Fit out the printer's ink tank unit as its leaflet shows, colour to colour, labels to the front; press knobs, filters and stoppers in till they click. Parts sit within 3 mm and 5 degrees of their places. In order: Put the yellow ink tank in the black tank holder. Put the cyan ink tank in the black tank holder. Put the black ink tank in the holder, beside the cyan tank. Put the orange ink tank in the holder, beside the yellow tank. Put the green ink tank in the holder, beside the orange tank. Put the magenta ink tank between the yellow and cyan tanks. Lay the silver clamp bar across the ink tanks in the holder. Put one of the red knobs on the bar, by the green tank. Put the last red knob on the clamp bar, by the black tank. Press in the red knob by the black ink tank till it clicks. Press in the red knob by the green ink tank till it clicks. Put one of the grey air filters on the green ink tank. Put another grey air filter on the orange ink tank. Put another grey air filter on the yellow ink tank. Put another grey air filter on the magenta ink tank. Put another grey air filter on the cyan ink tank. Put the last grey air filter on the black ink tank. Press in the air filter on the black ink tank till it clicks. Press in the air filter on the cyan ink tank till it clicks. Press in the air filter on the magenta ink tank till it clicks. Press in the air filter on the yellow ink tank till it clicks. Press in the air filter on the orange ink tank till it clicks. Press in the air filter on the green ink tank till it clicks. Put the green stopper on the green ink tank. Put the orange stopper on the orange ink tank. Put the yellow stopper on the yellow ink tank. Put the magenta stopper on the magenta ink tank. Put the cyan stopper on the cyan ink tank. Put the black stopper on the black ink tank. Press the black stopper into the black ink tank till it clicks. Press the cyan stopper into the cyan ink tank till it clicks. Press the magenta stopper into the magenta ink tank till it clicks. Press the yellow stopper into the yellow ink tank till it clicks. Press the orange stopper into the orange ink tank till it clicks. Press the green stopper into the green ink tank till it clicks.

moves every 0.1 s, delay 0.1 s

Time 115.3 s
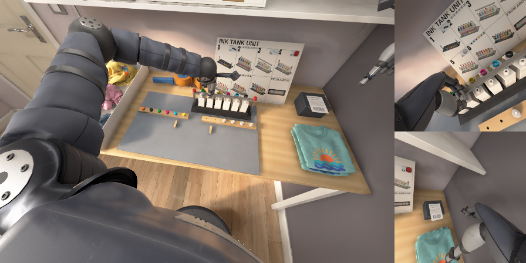C556 R629567347500600500582500557096t515488623i521606624m504606625r487607622l472604602e618539255 L514621389500600500480500402010t514466624i524440626m506443625r490458556l478459551e436542346 E527556

hold
L500502500
L500503500t501494499i499503499
Lt500498500i500501500m500501500
Lt500501500i500499500m500499500
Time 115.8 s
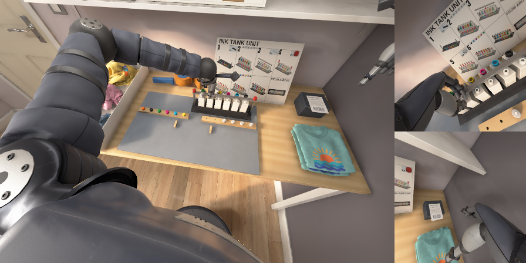C555 R629567347500600500582500557096t515488623i521606624m504606625r487607622l472604602e618539255 L514621389500600500480500402011t513467625i524440626m506442625r490457556l478459551e436543346 E527556

Lt500502500i500497500m500497500
Lt500503500i500496500m500496500
L500501500t500504500i500495500m500495500
Lt501506499i500493499m500492500r500501502l500501501
Lm500494500r500502506l500502505
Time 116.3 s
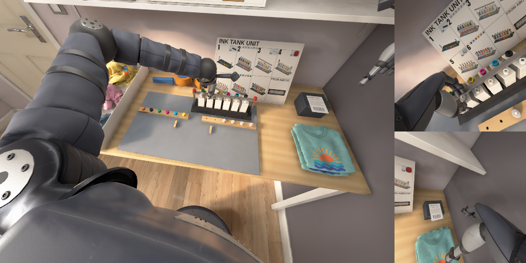C556 R629567347500600500582500557096t515488623i521606624m504606625r487607622l472604602e618539255 L514622389500600500480500402019t513471625i524436626m507437625r490457556l478459551e436543346 E527556

Lt502503500r500501504l500501504
Li500499500r500501503l500501503
L500499499i500501500r500500502l500500502
L501494498500499500500
L503489496500498500500i499500500m500499500r500500502l501500502
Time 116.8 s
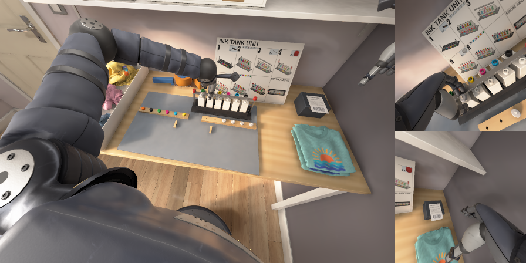C556 R629567347500600500582500557096t515488623i521606624m504606625r487607622l472604602e618539255 L514622388500600500480500402028t515475624i524432625m507432625r490459562l478460556e436543346 E527556

L510487488500496500500r500500502e509492501
L518490479500493500500i500499500r500500502l501500502e518491502
L526501471500489500500r500500502e530498503
L530516465500488501500e540508503
L529530467500489501500r500501501l500500501
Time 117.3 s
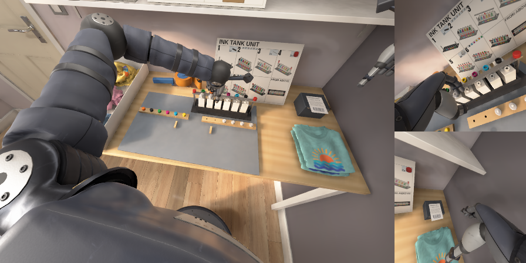C555 R629568347500600500582500557096t515488623i521606624m504606625r487607622l472604602e618539255 L523619379500600500493500400029t515475624i524431625m507431625r490459565l479460559e443540347 E527556

L524537473500490500500
L515540482500493500500
L508538489500496500500e520524497
L503532495e514519497
L501525499e507514498
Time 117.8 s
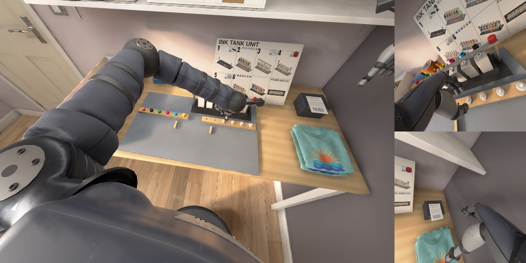C556 R629569347500600500582500557096t515488623i521606624m504606625r487607622l472604602e618541255 L532640367500600500506500400029t515475624i524431625m507431625r490460566l479461559e460554346 E527556

L500518500e503510499
L500509501
L500503500
hold
hold
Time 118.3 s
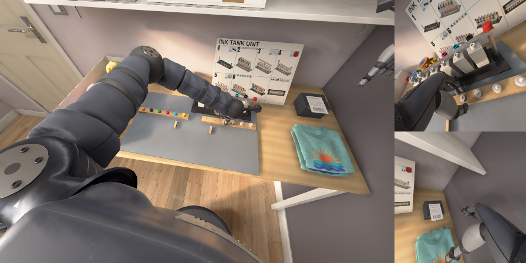C556 R629568347500600500582500557096t515488623i521606624m504606625r487607622l472604602e618540255 L532645367500600500506500400029t515475624i524431625m507431625r490460566l479461559e463557346 E527556

hold
Lt500495500i500504500m500504500
Lm500505500
L499500500t500495500i500504500m499500500
Lt500495500i500504500m500499500
Lt500496500i500504500
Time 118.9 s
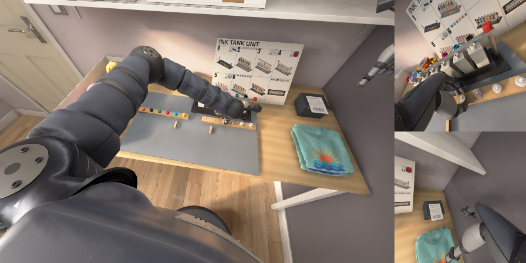C556 R629568347500600500582500557096t515488623i521606624m504606625r487607622l472604602e618540255 L532645368500600500506500400022t515470625i524435625m507432626r490460566l479461559e463557346 E527556

Lt500495500i500505500
Lt500495500i500505500
Lt500500499i500503500
Lt500496498i499502499m500503499
Lt501491497i499503498m499505498r500499498l500500498
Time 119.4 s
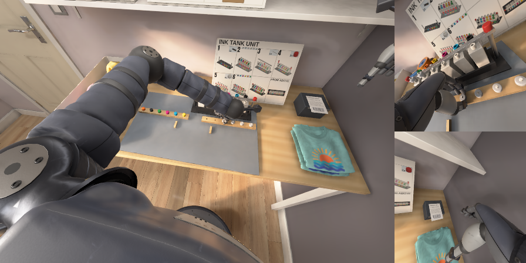C555 R629568348500600500582500557096t515488623i521606624m504606625r487607622l472604602e618540255 L532645368500600500506500400017t515467625i524439626m507431626r490460566l479461559e463557346 E527556

L500500500t501487496i499504498m499506498r500500497l501500497
L500497499t502488497
L500492500t502489497i499505499m500507498r500500497l501499497
L499481502r500500497
L498470504500501500500i499507498l500500498
